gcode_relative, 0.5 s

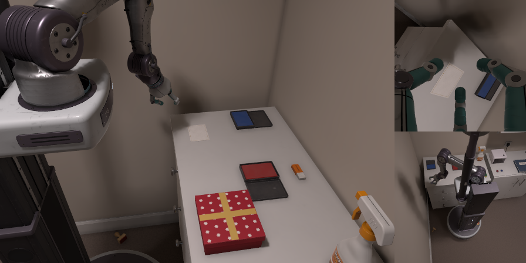R 289 369 935, 32 50 -80, 90 11 42, 46, tips 0 -30 124, 26 15 123, -26 15 123. Camera 251 -542 1456, 12 80 -59, 99 -15 0

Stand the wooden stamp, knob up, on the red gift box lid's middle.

G91 G1 X-96.9 Y41.1 Z-7.2 A-7.9 B1.5 C18.8 S46.1
